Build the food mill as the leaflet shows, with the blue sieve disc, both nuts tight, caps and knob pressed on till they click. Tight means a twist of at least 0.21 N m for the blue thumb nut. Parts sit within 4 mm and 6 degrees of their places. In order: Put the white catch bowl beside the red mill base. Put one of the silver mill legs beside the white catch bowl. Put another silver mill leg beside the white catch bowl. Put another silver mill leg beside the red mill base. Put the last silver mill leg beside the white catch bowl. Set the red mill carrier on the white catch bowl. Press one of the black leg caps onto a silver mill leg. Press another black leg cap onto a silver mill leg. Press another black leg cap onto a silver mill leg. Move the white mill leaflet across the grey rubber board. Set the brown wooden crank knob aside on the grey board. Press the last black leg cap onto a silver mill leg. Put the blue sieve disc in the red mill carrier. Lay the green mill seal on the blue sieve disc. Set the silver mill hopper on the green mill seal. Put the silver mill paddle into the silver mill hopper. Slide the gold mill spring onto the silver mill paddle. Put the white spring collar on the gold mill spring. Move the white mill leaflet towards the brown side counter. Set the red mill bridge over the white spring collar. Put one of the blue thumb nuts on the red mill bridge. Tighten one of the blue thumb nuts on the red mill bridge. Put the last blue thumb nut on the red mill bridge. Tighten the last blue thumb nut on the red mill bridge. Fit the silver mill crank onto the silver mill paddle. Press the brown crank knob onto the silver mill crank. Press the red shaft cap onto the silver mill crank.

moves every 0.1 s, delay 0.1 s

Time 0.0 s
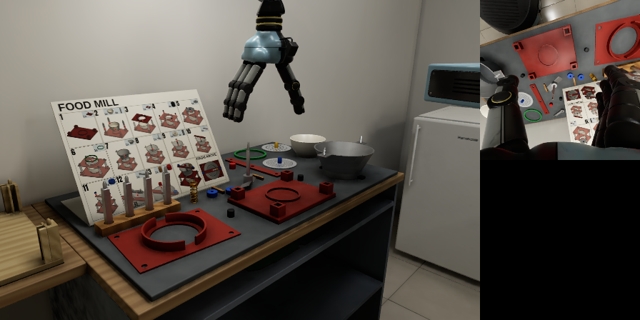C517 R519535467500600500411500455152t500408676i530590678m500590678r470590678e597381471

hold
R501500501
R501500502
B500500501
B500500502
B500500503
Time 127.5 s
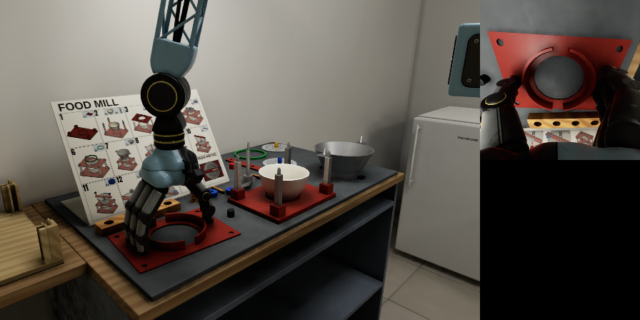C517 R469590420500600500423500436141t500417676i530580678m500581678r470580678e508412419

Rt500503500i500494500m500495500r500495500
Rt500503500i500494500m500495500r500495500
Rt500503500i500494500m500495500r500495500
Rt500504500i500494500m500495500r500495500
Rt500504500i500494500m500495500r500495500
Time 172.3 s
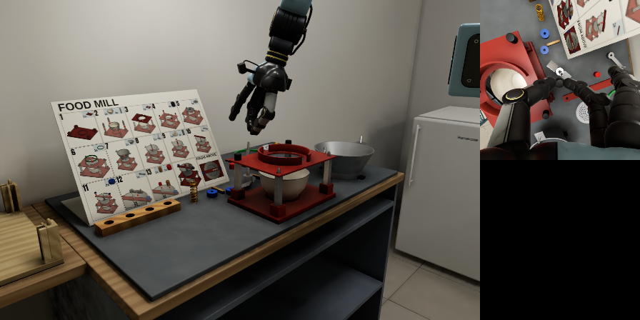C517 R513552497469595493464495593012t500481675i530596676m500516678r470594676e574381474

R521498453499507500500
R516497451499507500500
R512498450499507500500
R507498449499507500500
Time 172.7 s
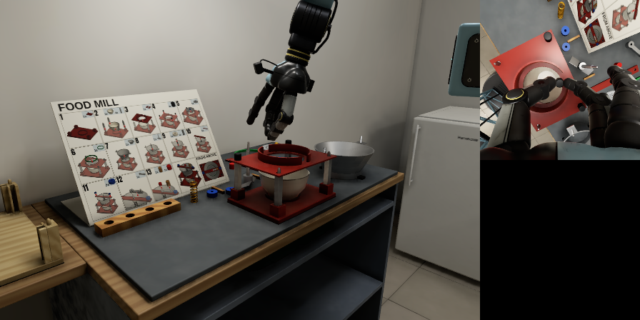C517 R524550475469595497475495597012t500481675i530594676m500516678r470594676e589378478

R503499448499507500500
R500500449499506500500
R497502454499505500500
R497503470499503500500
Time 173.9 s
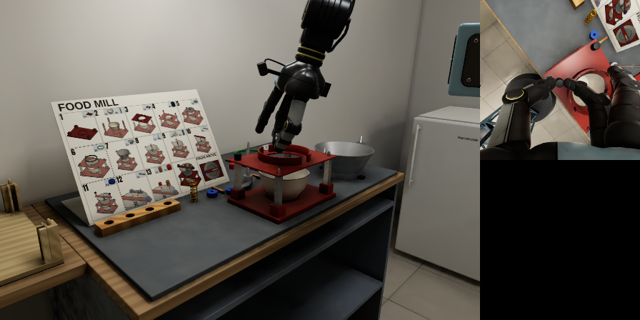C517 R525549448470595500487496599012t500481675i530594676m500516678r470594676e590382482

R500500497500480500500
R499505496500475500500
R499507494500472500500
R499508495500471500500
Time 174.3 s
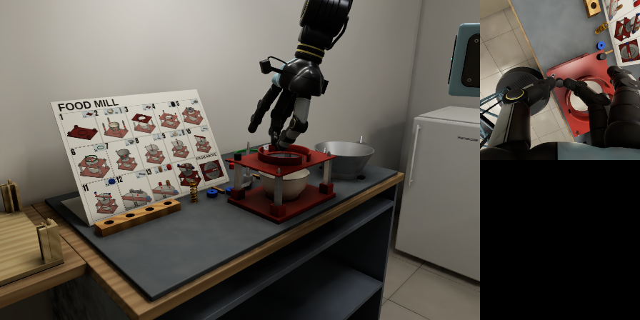C517 R525549445471595490456496590012t500481675i530594676m500516678r470594676e584378476

R499507495500473500500
R499506496500476500500
R500506497500483499500
R500507498500490499500
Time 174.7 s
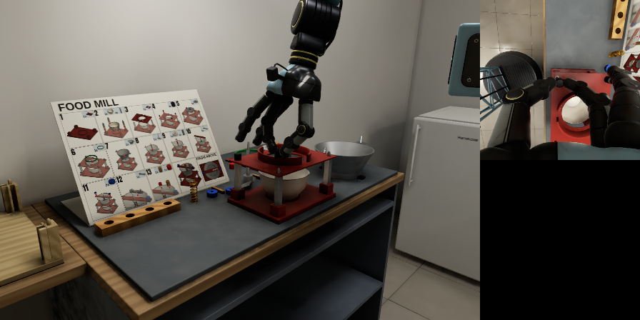C517 R525553443476595480425496567012t500481675i530594676m500516678r470594676e576378472

R500505499500495500500
R500502500500498500500
hold
hold
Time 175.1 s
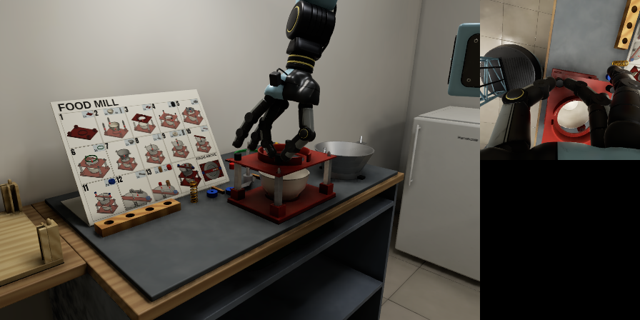C517 R525554443478595478421496561012t500481675i530594676m500516678r470594676e574379472

hold
hold
hold
hold
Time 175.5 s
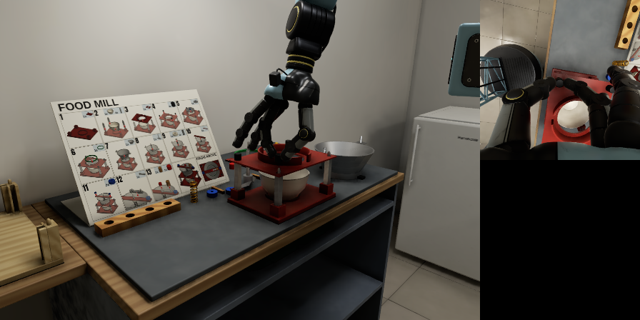C517 R525554443478595478421496561012t500481675i530594676m500516678r470594676e574379472

R501501500
R502502500
R502504500
R501504500
R500504500
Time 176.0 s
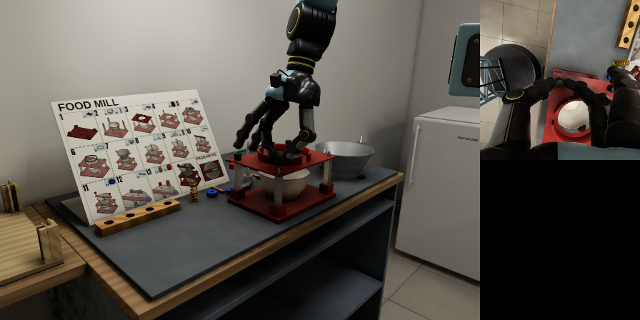C517 R525555443478595478421496561012t500481675i530594676m500516678r470594676e574380473

R500504500
R500505500
R500505501
R500505500
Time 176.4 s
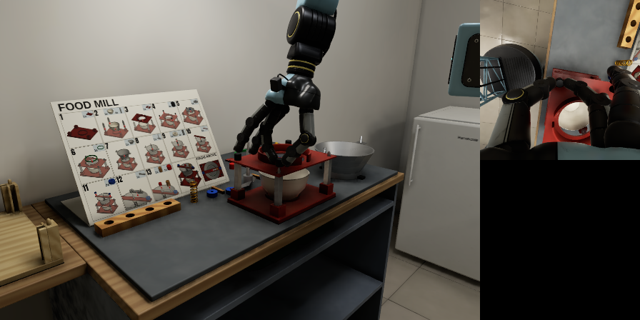C517 R525557443478595478421496561012t500481675i530594676m500516678r470594676e574383476

R500505500
R500505500
R500505500
R500506500
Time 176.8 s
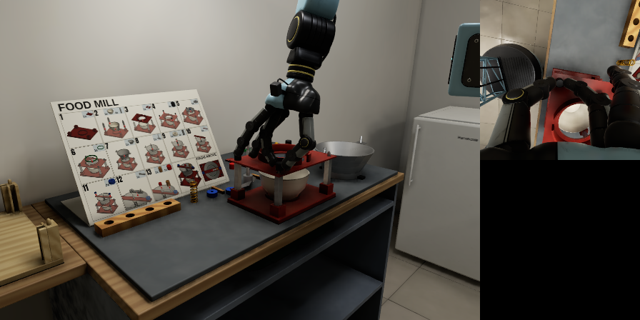C517 R525560443478595478421496561012t500481675i530594676m500516678r470594676e573385478

R500506500
R500505500
R500500500
hold
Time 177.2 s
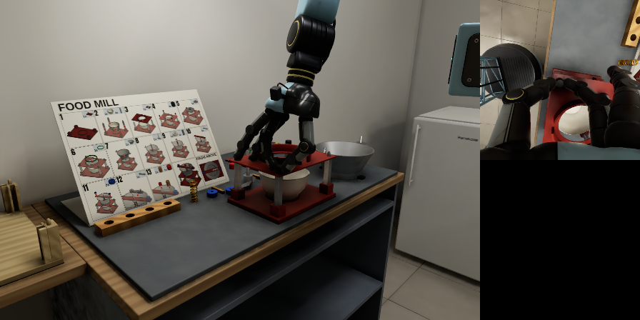C517 R525561443478595478421496561012t500481675i530594676m500516678r470594676e573386479

hold
hold
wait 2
Rt500506498m500489496
Rt500503499m500495498
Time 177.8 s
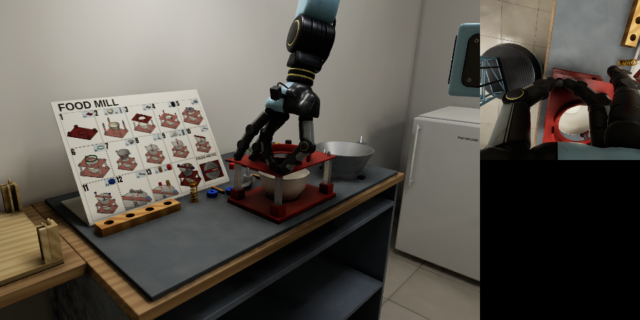C517 R525561443478595478421496561015t500480675i530594676m500518678r470594676e573386479

Rt500499500m500500501
Rm500501500
Rt500499500
Rt500499500m500501499
Rt500498500i500502499m500502500r500502499
Rt500494500i500507497m500506500r500507497
Rt500494500i500516491m500506500r500515492
Rt500496500i500517490m500504500r500521488
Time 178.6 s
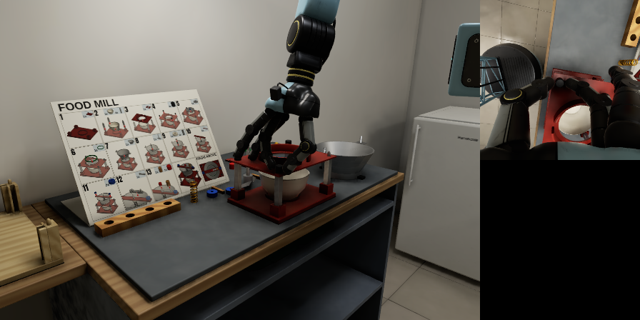C517 R525561443478595478421496561022t500476675i530599674m500522678r470598674e573386479

Ri500516490r500519488
R500494500i500513491r500515489
R500485500i500510492r500509493
R500482499i500508494r500506495
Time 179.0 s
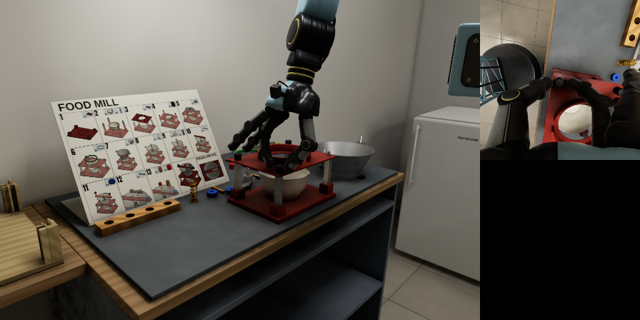C517 R525559443478595478421496561027t500474675i530618663m500524678r470620661e573385478

R500484499i500505496
R500490500i500503498
hold
Ri500502498
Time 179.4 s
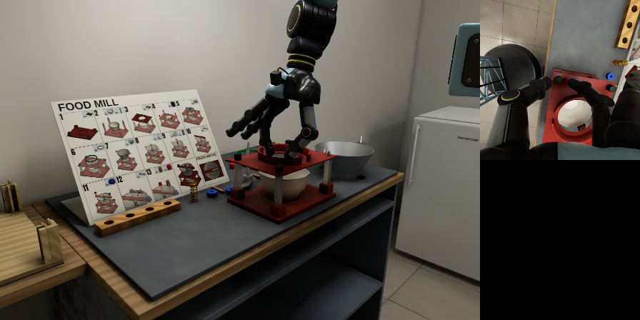C517 R525554443478595478421496561027t500474675i530623658m500524678r470624657e575378472

Ri500501499
Ri500501499
Rt500494503i500499501m500506502r500498502
Rt500476507i500490508m500524506r500489509
Rt500457506i500482512m500541504r500477516
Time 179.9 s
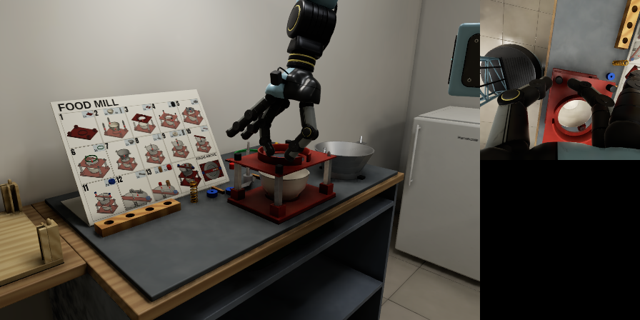C517 R525554443478595478421496561033t500471677i530622659m500527679r470623658e575378472

Rt500444499i500473516m500552500r500473517
Rt500453495i500478512m500541496r500476513
Rt500469493i500485507m500525495
Rt500486495m500513496
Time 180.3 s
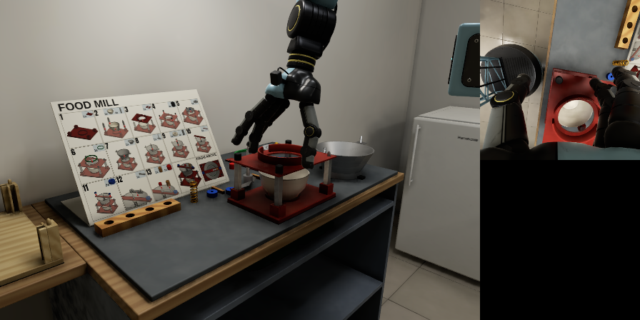C517 R525554443478595478421496561142t500416679i530596676m500581681r470595676e575378472

hold
Rt500498499i500498501m500502499
R493496504500500499500t500502499i500495500m500496499r500495500
R483491510500500498500t500506500i500491501m500492500r500492500
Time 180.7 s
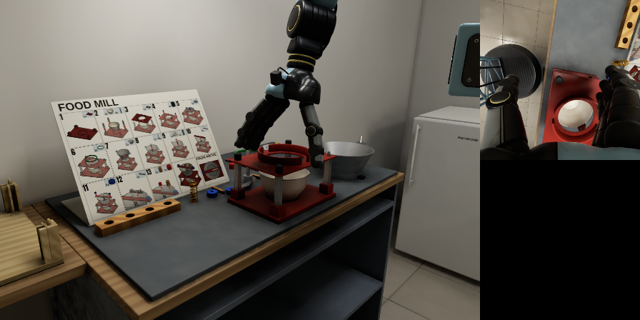C517 R525554443478595478421496561152t500408676i530590678m500589678r470590678e574378470

R473487514501501497500t500510500i500490500m500490500r500490500
R468484516501501497500t500511500i500490500m500490500r500490500e476487465
R464482519502501496500t500509500i500490500m500490500r500490500e480490470
R461481522502501496500t500507500i500489500m500490500r500490500e480494474
